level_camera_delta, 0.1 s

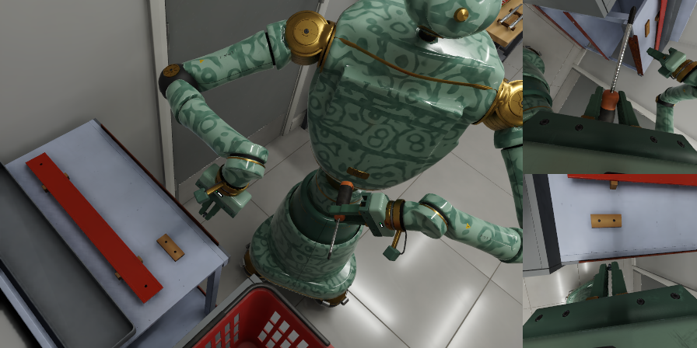R -6 841 471, -34 94 -6, -79 -25 56, 8. L 295 802 466, -75 60 29, -59 -80 12, 26. Base. Camera 1838, 12 81 57, 99 -14 0

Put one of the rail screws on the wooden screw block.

R488496487492548486492 L500500500500500500474
